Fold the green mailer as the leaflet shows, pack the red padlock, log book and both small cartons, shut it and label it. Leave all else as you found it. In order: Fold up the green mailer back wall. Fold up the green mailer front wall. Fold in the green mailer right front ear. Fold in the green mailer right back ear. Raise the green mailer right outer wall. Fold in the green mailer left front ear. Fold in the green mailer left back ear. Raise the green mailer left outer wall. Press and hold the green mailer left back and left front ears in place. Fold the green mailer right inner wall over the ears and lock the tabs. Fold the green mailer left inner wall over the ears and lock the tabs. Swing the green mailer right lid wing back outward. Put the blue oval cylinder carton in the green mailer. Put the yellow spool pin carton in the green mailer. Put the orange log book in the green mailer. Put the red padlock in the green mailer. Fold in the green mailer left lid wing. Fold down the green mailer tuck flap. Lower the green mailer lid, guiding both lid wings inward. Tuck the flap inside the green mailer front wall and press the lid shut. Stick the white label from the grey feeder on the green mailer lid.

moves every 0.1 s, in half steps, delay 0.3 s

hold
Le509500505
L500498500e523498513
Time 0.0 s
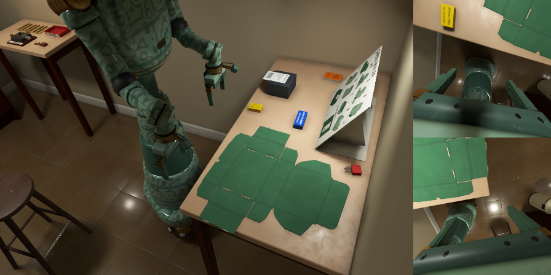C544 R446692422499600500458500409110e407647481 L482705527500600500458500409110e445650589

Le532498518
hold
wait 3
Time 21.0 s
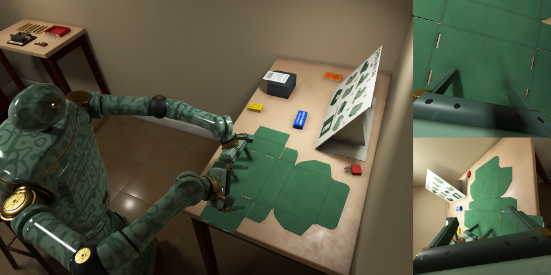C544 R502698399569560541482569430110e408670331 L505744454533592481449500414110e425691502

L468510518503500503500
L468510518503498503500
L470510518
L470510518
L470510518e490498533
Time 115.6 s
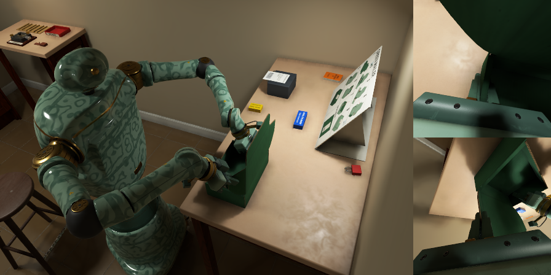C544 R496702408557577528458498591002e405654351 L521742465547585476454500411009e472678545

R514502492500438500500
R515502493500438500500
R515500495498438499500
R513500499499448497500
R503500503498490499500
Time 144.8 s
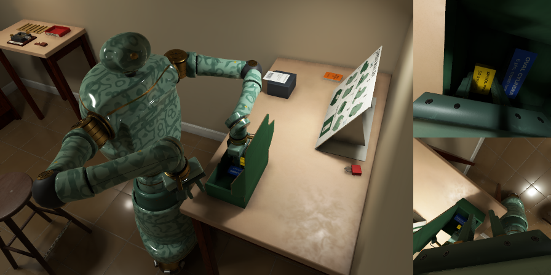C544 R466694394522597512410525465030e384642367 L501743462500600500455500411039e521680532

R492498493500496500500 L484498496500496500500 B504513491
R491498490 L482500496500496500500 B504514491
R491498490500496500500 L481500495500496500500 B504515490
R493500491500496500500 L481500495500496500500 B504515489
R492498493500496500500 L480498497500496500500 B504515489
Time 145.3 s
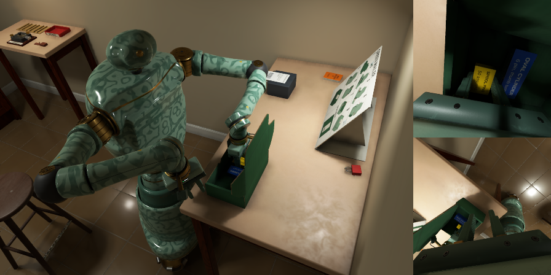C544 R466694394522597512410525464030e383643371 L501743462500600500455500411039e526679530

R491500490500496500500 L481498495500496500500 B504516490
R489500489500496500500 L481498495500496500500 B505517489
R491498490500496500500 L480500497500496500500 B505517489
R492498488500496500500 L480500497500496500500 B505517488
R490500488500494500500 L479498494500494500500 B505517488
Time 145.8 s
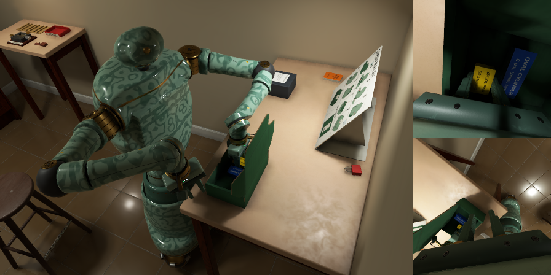C544 R466694394522597512410525464030e382644378 L501743462500600500455500411039e534679526

R489500489500494500500 L477498493 B505517488
R491500490 L479500494499496502500 B505517489
R491498490500496500500 L480500497499496502500 B505517489
R491498490498494499500 L478498496500494500500 B505518488
R491498490500494500500 L479498494500494500500 B504518488
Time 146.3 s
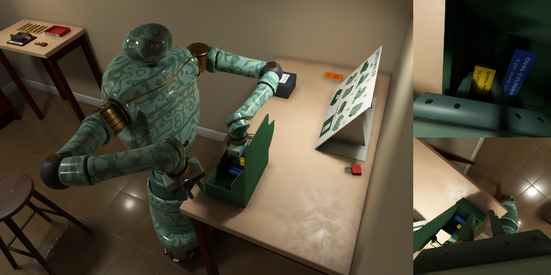C544 R466694394522597513410525464030e381645383 L501743462500600500455500411039e540678523

R491500490499496502500 L479498494e492506486 B504517488
R491500490499496502500 L480500497500496500500 B505516489
R489500489500496500500 L481500495500496500500 B505516489
R491500490500496500500 L481500495500496500500 B505516489
R491498490500496500500 L481498495500496500500 B504516489
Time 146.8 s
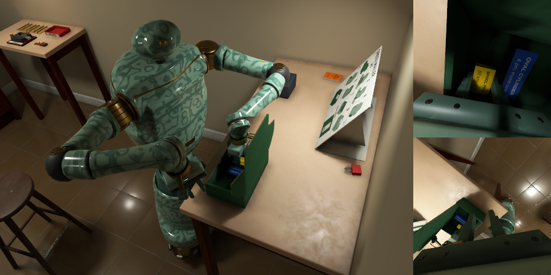C544 R466694394522597512410525464030e382645390 L501743462500600500455500411039e546679519

R491498490500496500500 L480498497500496500500 B504516489
R491498490500496500500 L481498495500496500500 B504515490
R492498493500496500500 L482498496500496500500 B504514490
R493500491500496500500 L484500496500496500500 B504514491
R492500493500496500500 L484500498500496500500 B504514491
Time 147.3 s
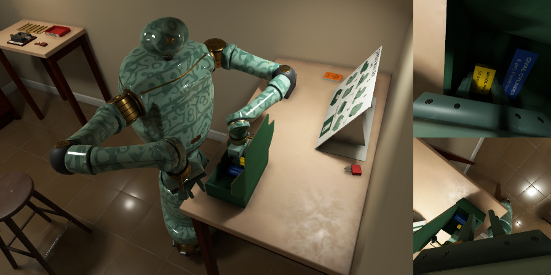C544 R466694394522597512410525464030e382646397 L501743462500600500455500411039e552678513

R494498493500496500500 L485498499 B503512492
R494498493 L486498497499496502500 B503511492
R492498493500498500500 L484498496 B503511493
R494500493498496499500 L486500497500496500500 B503510493
R497500497 L490500498 B502509494
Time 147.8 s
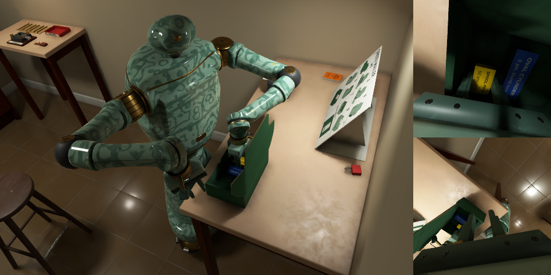C544 R466694394522597513410525464030e383646402 L502743463500600500455500411039e555678510

R495498496500498500500 L490498498 B502509494
R495498496 L490498498498498499500 B502508495
R497498497500498500500 L494500498 B502506495
R496500499 L494500498500498500500 B502505496
R494500498 L492498499 B501505497
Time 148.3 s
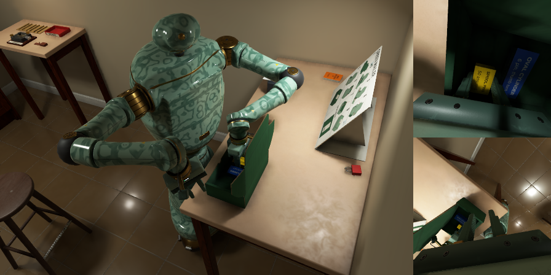C544 R466694394522597512410525464030e384646406 L502743463500600500455500411039e558678508

B501504498
R500498500500498500500 L497500501
B501501499
hold
hold
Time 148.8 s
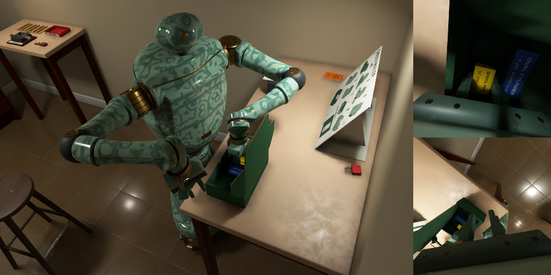C544 R467694394522597512410525464030e385646407 L502743463500600500455500411039e559677506

hold
L499498502500500500509
hold
hold
L500500500
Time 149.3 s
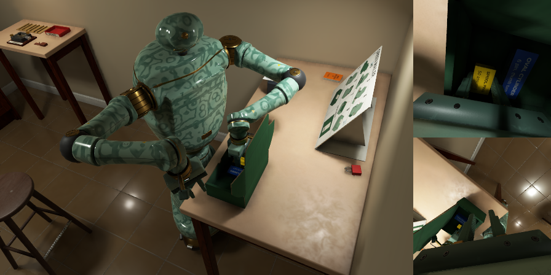C544 R467694394522597512410525464030e385646407 L502743462500600500455500411039e559678506

L500488500
L499456502
L499422502
L499408502
L502410507500500500540e504434506
L512418524500502500540e515442523
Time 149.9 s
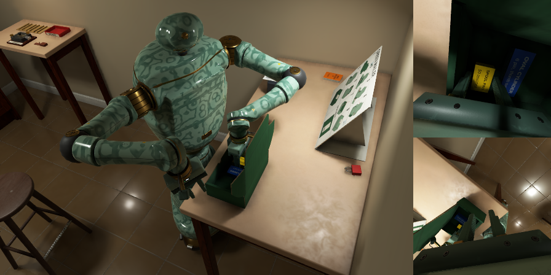C544 R467694394522597512410525464030e385646407 L502738462500600500455500411048e559671506

L526432544500502500529e529450543
L542456569500502500500e542468565
L555478587501504498500e550486583
L561488594e551496596
L563488594
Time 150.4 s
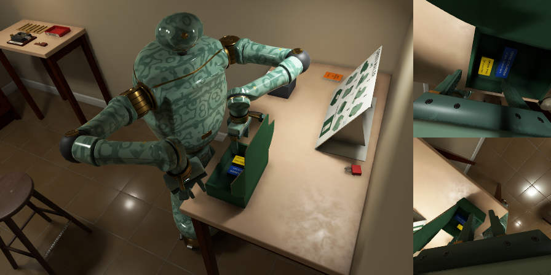C544 R467694394522597512410525464030e385646407 L504718467500600499454499411088e563658510

L566484591502502501500
L570482586503504499500
L573480583
L577478580
L579480579
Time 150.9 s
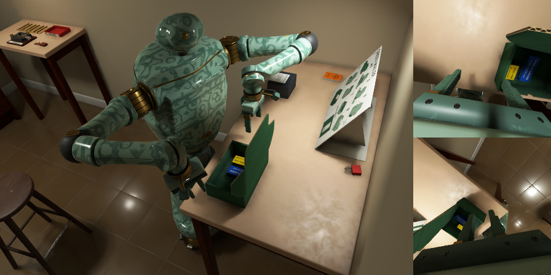C544 R467694394522597512410525464030e385646407 L520713489500600499452499412092e575656537

L579486579
L581492580503502499500
L581496580
L581502580
L581506580
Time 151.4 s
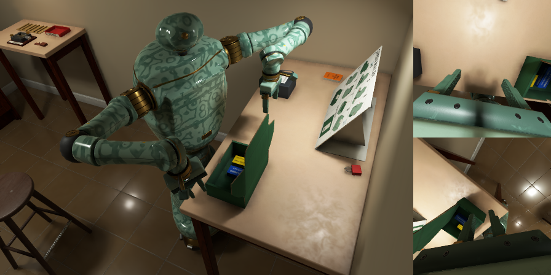C544 R467694394522597512410525464030e385646407 L541708511500600499451499413092e576659579

L583508580503502499500
L583508580
L582510582
L580510582
L581510580
